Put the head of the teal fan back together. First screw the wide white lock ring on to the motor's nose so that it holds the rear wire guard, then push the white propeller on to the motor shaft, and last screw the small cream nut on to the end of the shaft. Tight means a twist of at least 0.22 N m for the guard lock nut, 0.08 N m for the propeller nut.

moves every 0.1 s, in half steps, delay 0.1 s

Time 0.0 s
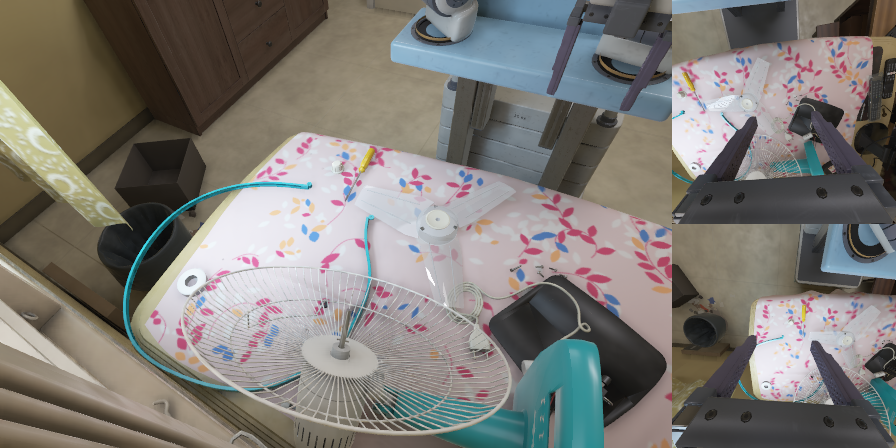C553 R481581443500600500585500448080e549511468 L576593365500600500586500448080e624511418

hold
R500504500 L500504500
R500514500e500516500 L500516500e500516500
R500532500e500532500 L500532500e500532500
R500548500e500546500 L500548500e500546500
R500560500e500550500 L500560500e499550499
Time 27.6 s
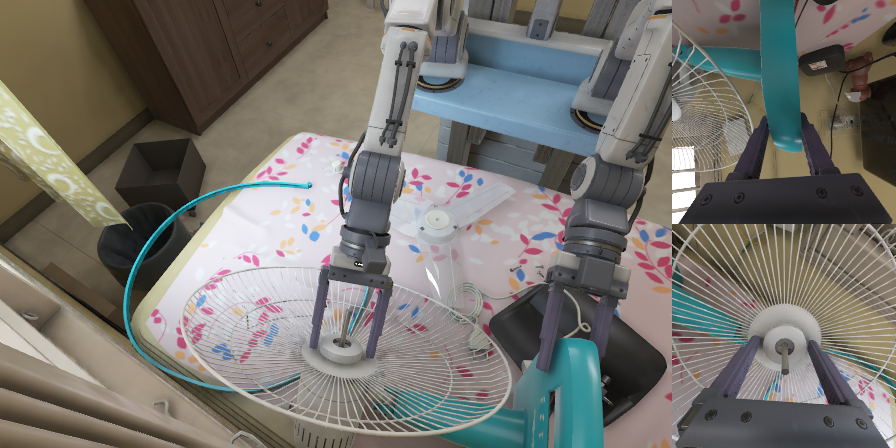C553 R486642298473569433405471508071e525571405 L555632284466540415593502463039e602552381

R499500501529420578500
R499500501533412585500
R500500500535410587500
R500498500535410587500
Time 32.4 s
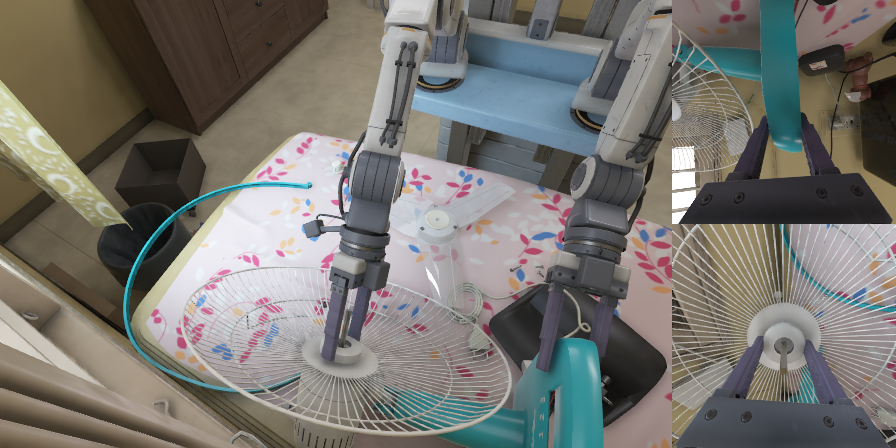C553 R485642298473570433563565543057e524571405 L555632284466540415593502463039e602552381

R500500500464592412500
R500500500464590412500
R500500500464590412500
R500500500464590412500
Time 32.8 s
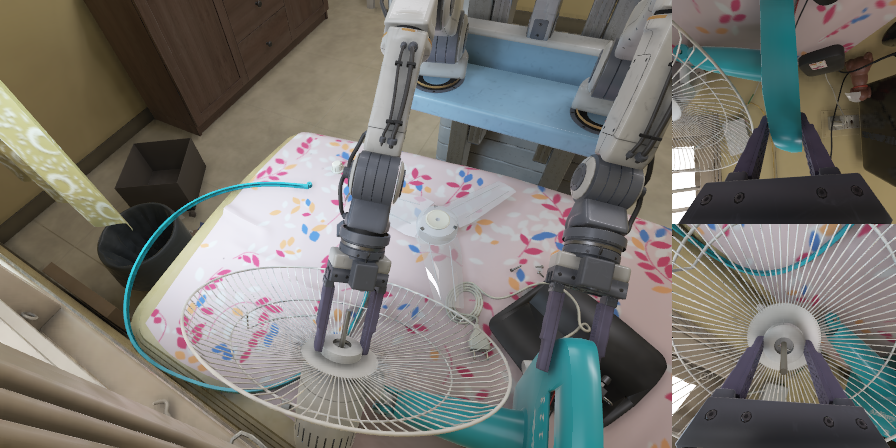C553 R485643298473569433596524487057e524571405 L555632284466540415593502463039e602552381

R500500500465592413500
R500500500467592412500
R500500500466590410500
R500500500464590412500
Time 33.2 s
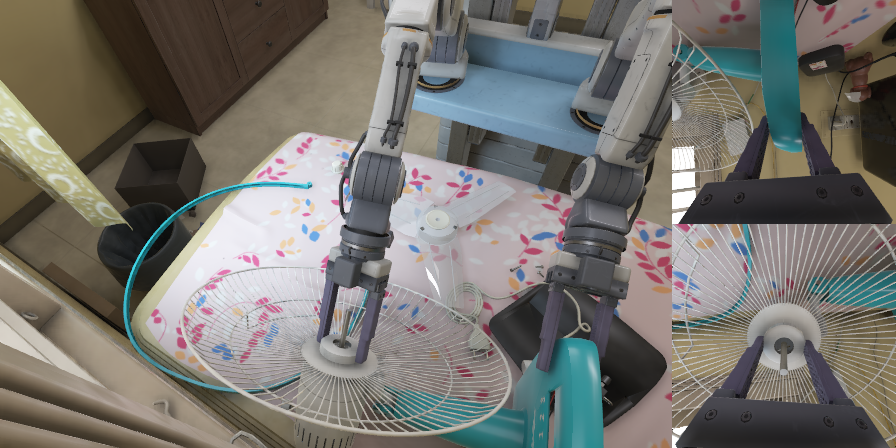C553 R485643298473570433573470439057e524571405 L555632284466540415593502463039e602552381

R500500500464590412500
R500500500464590412500
R500500500464590412500
R500500500464592412500
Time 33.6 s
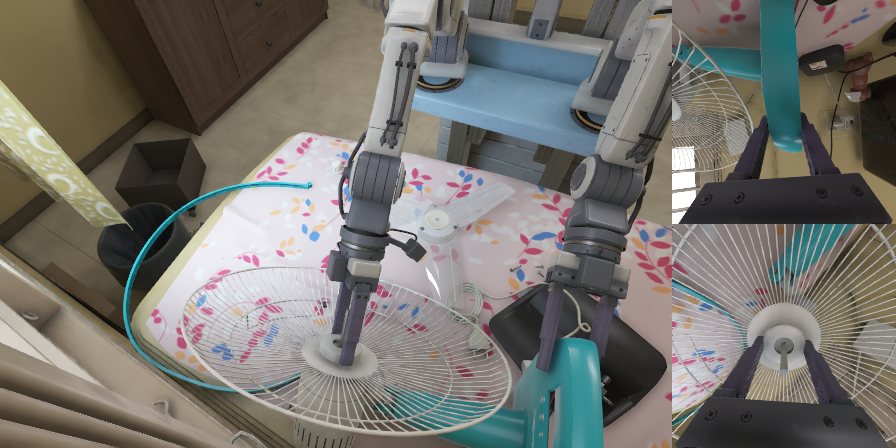C553 R485643298473570434508433426057e524571405 L555632284466540415593502463039e602552381

R500500500464592412500
R499500499464592412500
R499498499464590412500
R499500499464590412500
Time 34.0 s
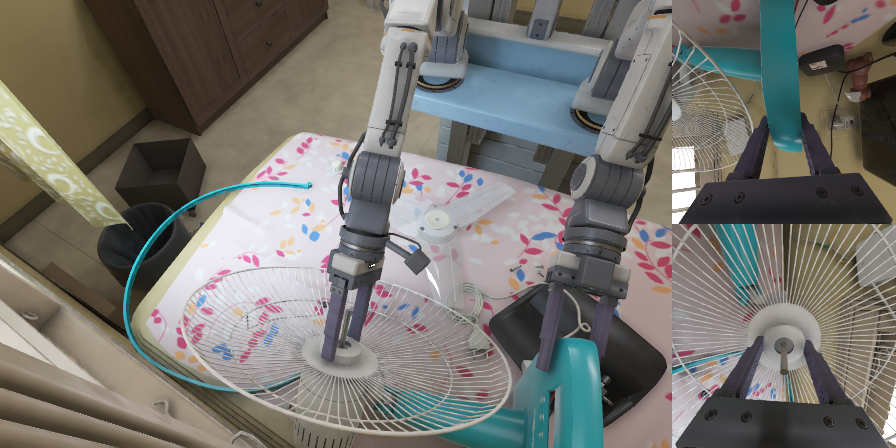C553 R485643298473570434437435457057e524571405 L555632284466540415593502463039e602552381

R500500500463590413500
R500500500467586417500
R500500500478562442500
R500498500489532470500
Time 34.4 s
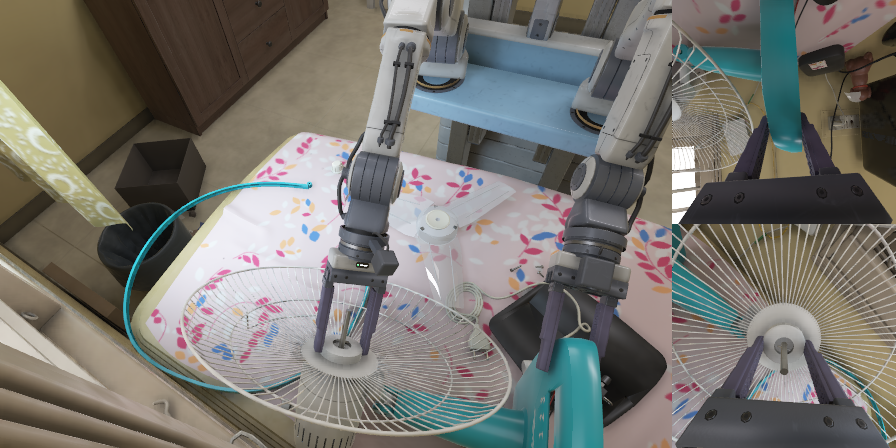C553 R485643298474569433405471508057e524571405 L555632284466540415593502463039e602552381

hold
hold
hold
hold
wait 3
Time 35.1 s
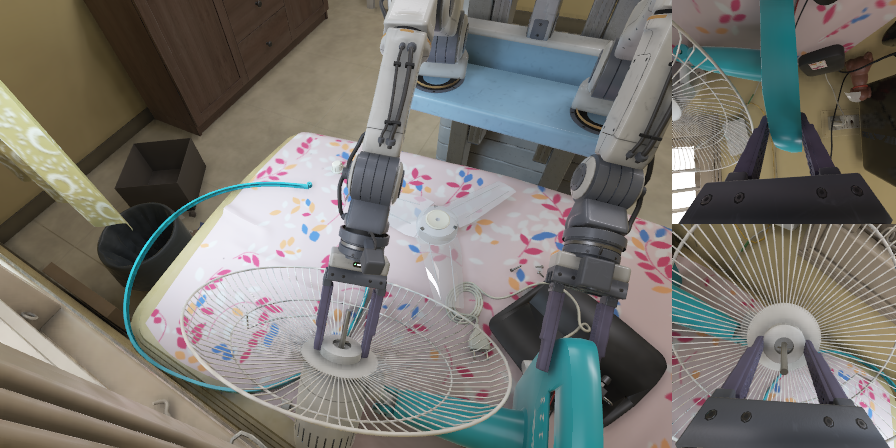C553 R485643298474570433404475512056e524571405 L555632284466540415593502463039e602552381

R500498500500500500515
hold
hold
hold
R500500500506484516500
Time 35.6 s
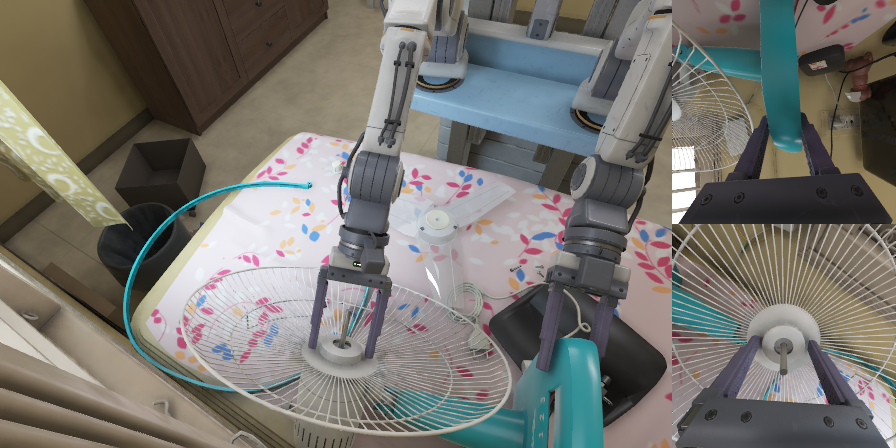C553 R485642298474569433404475512071e524571405 L555632284466540415593502463039e602552381

R500500500517456543500
R500500500526430568500
R500500500531414583500
R500500500533410585500
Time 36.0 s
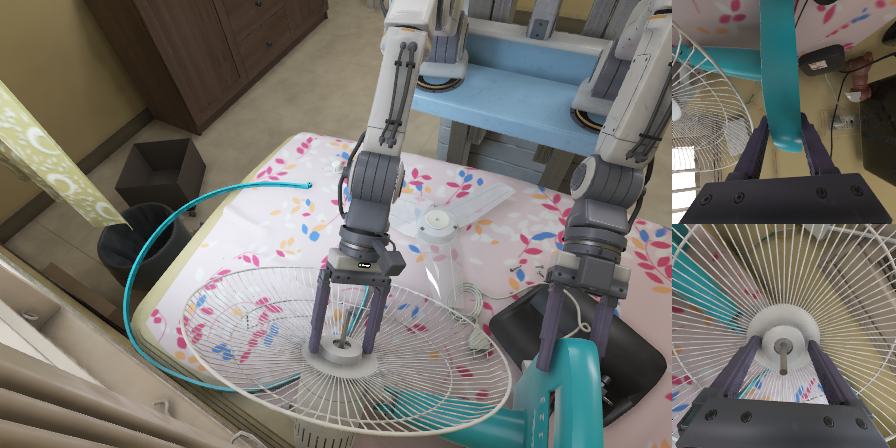C553 R485642298473569433419446477071e524571405 L555632284466540415593502463039e602552381

R500500500535410587500
R500500500536410588500
R500502500534408590500
R500500500534408590500
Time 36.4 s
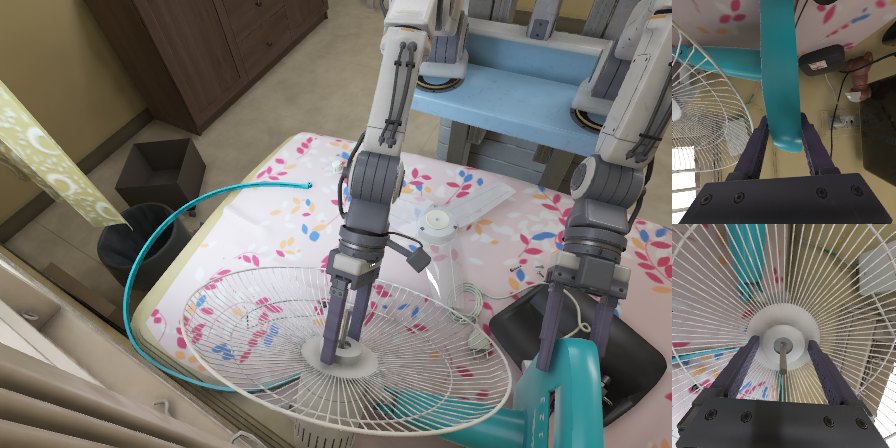C553 R485642298473569433480428434071e524571405 L555632284466540415593502463039e602552381

R500500500535410587500
R500500500535410587500
R500500500535410587500
R500500500535408587500
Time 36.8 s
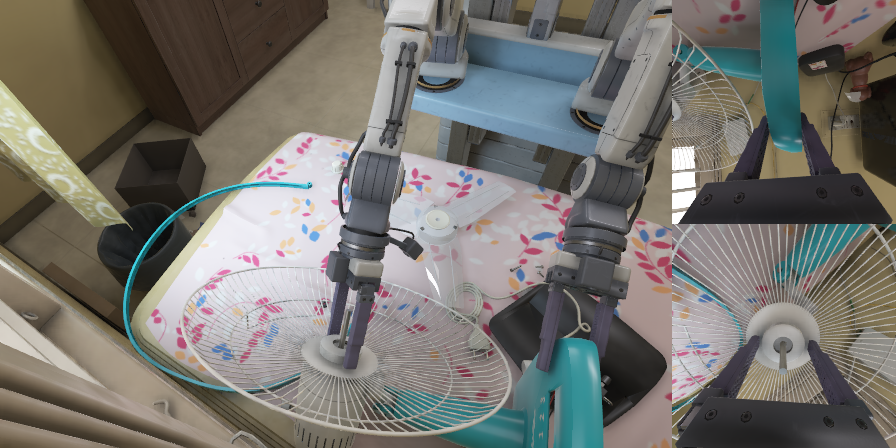C553 R485642298473569433552452429071e524571405 L555632284466540415593502463039e602552381

R500500500534408590500
R499500501534408590500
R500500500534410590500
R500500500535410587500
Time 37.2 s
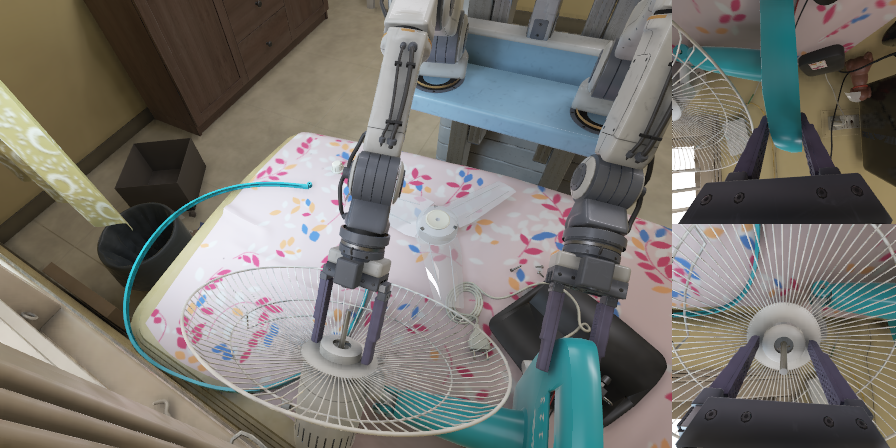C553 R485642298473569433594505467071e524571405 L555632284466540415593502463039e602552381

R500500500535410587500
R500500500535410587500
R500500500535410587500
R500500500534408590500
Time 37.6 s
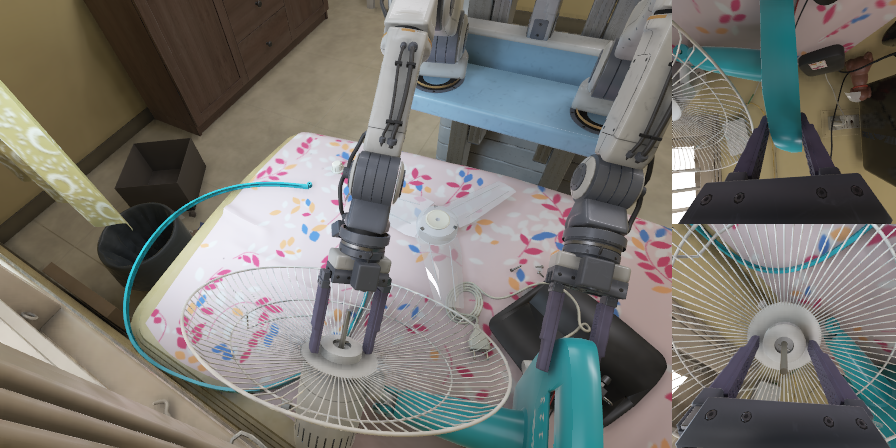C553 R485642298473569433581554523071e524571405 L555632284466540415593502463039e602552381

R500500500534408590500
R500500500533408588500
R500498500535410587500
R499500501535410587500
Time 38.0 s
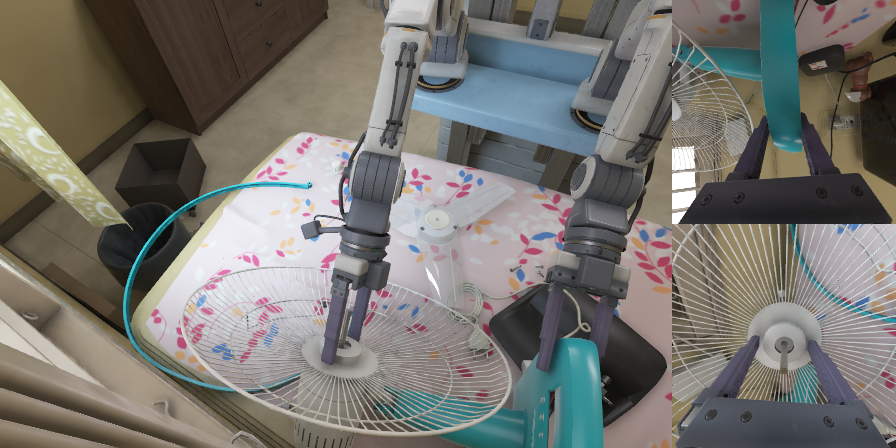C553 R486642298473569433520572566071e524571405 L555632284466540415593502463039e602552381

R500500500534410590500
R500500500533410588500
R500500500535408587500
R499500499528426571500
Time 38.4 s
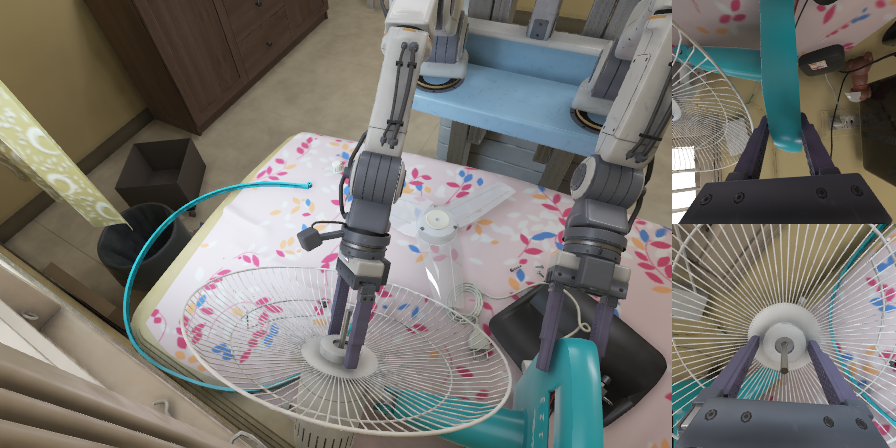C553 R486642298473569433448548570071e524571405 L555632284466540415593502463039e602552381

R499500499519454545500
R500500500
hold
R500500500500500500495
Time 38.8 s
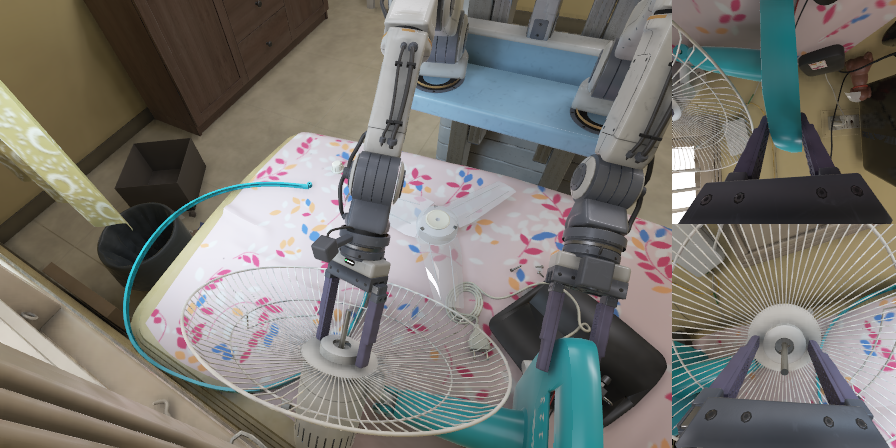C553 R485642298473569433427530561071e524571405 L555632284466540415593502463039e602552381

R500500500
hold
R500500500500500500495
hold
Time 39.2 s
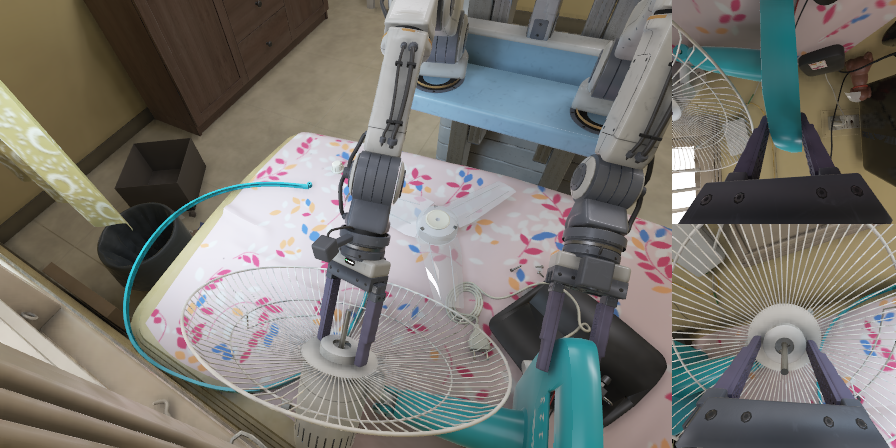C553 R485642298473569433427530561061e524571405 L555632284466540415593502463039e602552381

R500500500500500500495
hold
R500500500500500500495
hold
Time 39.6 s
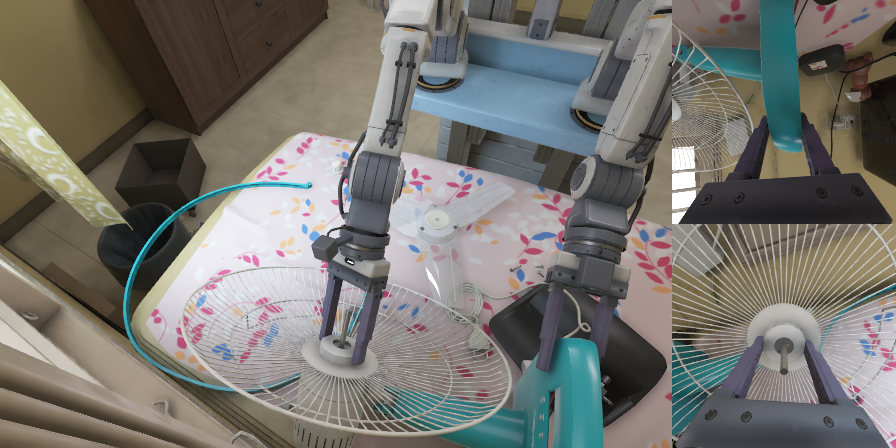C553 R485642298473569433427530561057e524571405 L555632284466540415593502463039e602552381

R500500500500500500495
R500500500494516484500
R500500500483544457500
R500500500473570430500
R500500500467586417500
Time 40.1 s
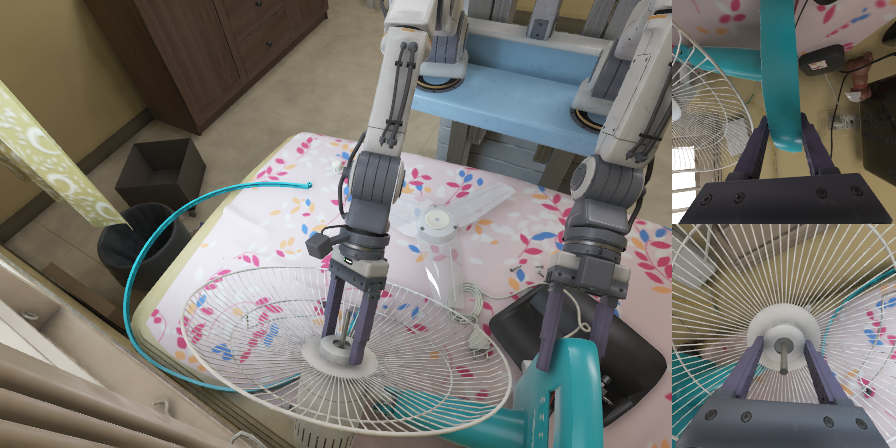C553 R485642298473569433449548571056e524571405 L555632284466540415593502463039e602552381

R501500499465590413500
R501500499464590412500
R501498499464590412500
R501498499464590412500
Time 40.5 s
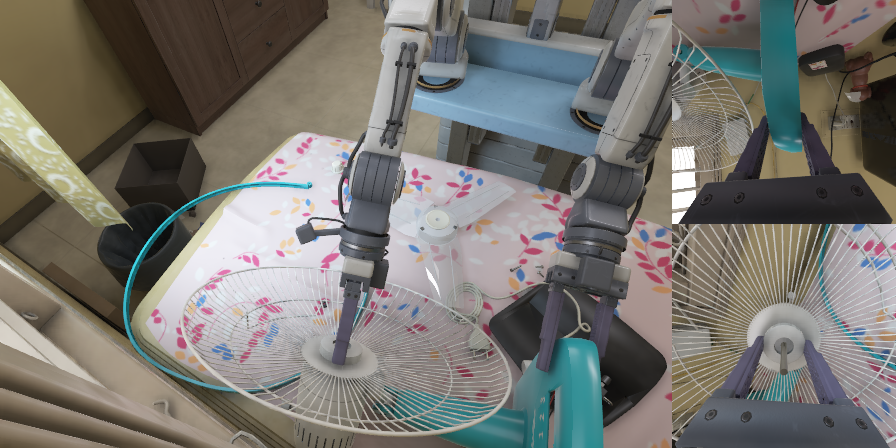C553 R485643298473570434521572567057e524571405 L555632284466540415593502463039e602552381

R500498497464592412500
R500498497464592412500
R500498497464592412500
R500498497463590413500
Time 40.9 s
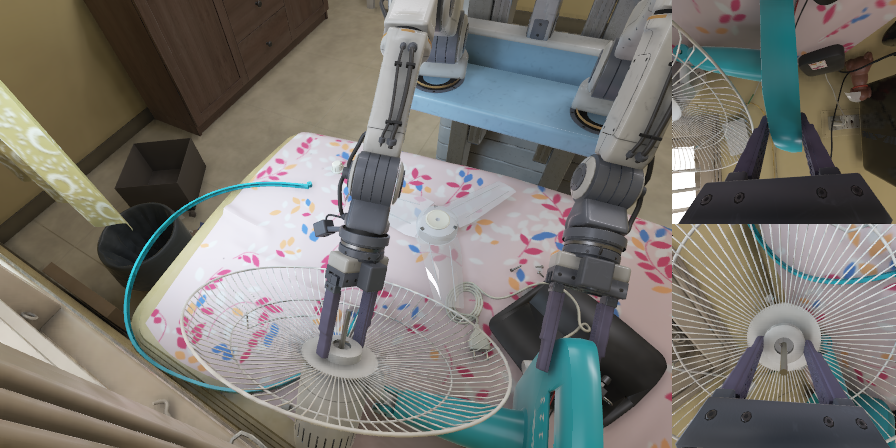C553 R485643298473570434582553523056e524571405 L555632284466540415593502463039e602552381

R500498497463590413500
R500498497463590413500
R499498499465592413500
R499498499465592413500
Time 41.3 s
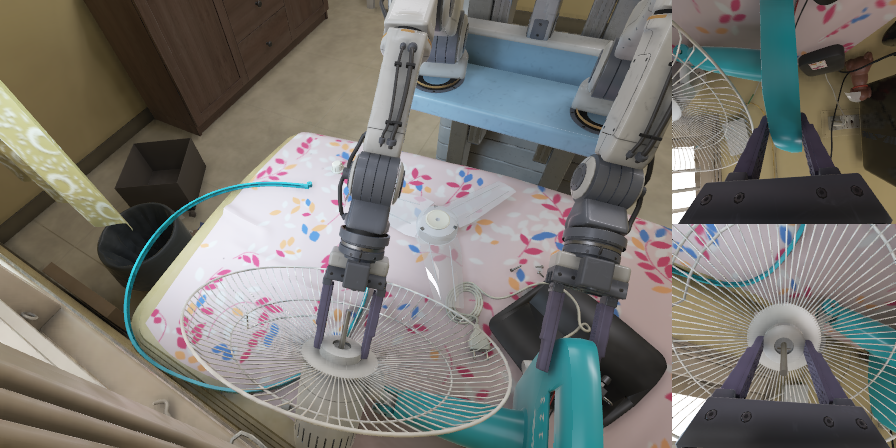C553 R485643298473570433594504466056e524571405 L555632284466540415593502463039e602552381

R499498499464592412500
R499498499464590412500
R499498499464590412500
R499498499464590412500
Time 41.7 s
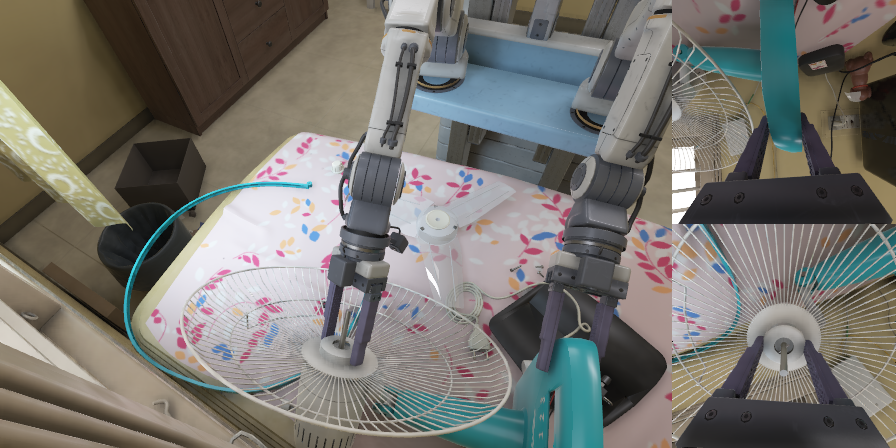C553 R485643298473570434552452429057e524571405 L555632284466540415593502463039e602552381

R499498499464592412500
R499498499464592412500
R499498499463592413500
R499498499463590413500
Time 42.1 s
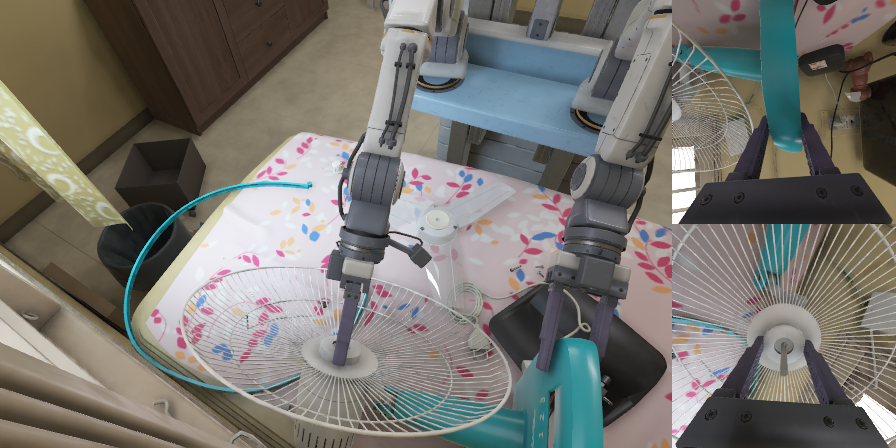C553 R485643298473570434479429433056e524571405 L555632284466540415593502463039e602552381

R499498499463590413500
R499498499463590413500
R499498499465592413500
R499500499465592413500
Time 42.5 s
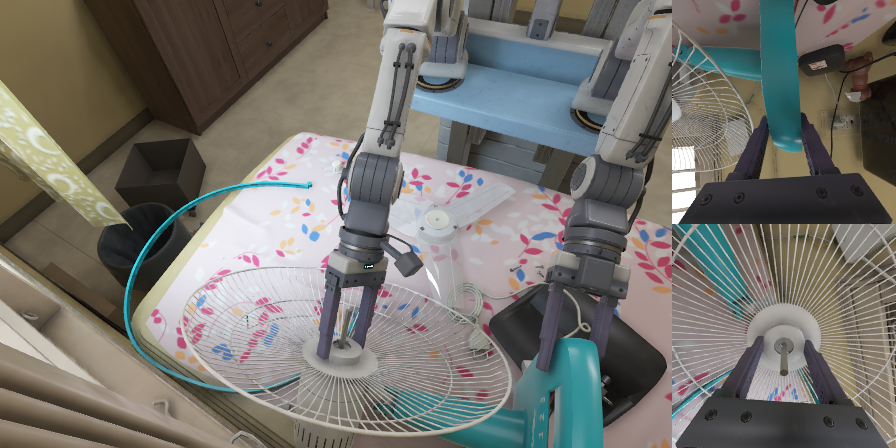C553 R485643298474570433419447477057e524571405 L555632284466540415593502463039e602552381

R500500500472576429500
R500500500481546455500
R500500500491520481500
hold
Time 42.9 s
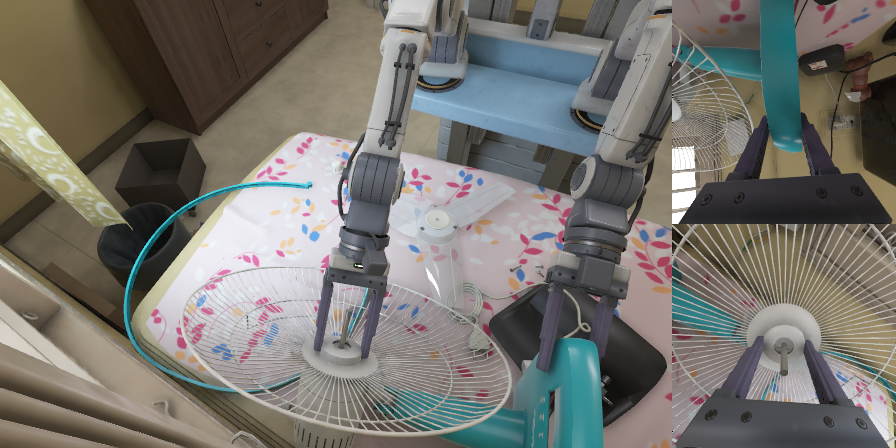C553 R485643298473569433404475512056e524571405 L555632284466540415593502463039e602552381

hold
hold
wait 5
R499500499500500500515
hold
